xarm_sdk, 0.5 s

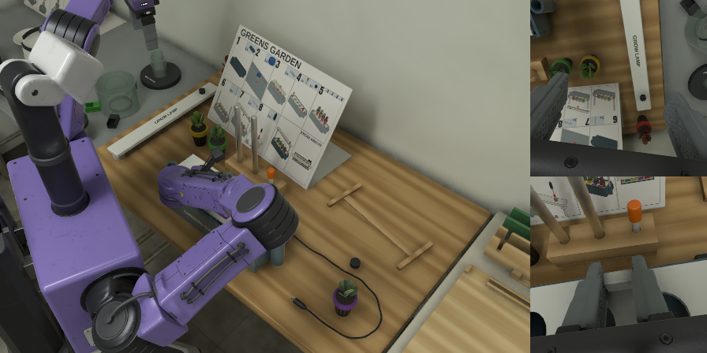R 421 120 117, 76 29 -58, 36 -93 0, 27. L 352 470 359, 0 0 -100, 0 100 0, 94. Base. Camera 67 -749 1133, 31 61 -73, 89 -46 0
right.set_servo_cartesian([420.8, 119.7, 116.5, -179.7, -54.3, 20.7])
right.set_gripper_position(248)
left.set_servo_cartesian([351.6, 470.0, 359.2, 180.0, 0.0, 180.0])
left.set_gripper_position(850)
base.move(0.0, 0.0, 0.0)

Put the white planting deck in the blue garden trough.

right.set_servo_cartesian([419.7, 119.0, 100.6, -180.1, -54.5, 21.4])
right.set_gripper_position(0)
left.set_servo_cartesian([351.5, 469.9, 359.2, 180.0, 0.0, 180.0])
